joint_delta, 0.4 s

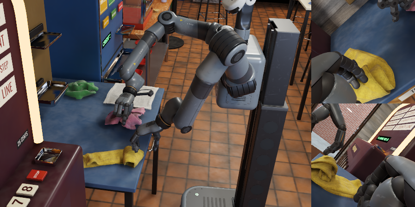R joints 94 41 -109 89 -133 -19 -133, 520 119 840, 12 52 -84, 18 82 54, 0, tips 24 43 81, 23 47 124, 6 44 75, -13 40 67. L joints -22 143 -22 143 -15 -26 144, 399 279 835, 3 2 -100, -100 4 -3, 50, tips 17 -13 124, 27 -80 125, 6 -80 125, -16 -80 121. Torso joints 572. Base. Camera 279 1497 1705, 6 -87 -48, -100 -9 3

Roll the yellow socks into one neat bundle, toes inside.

R499500500500500500500500t500500499i500499500m500500500r500500500 L414449558486540468424499t500500500i500500500r500500500 B500500500
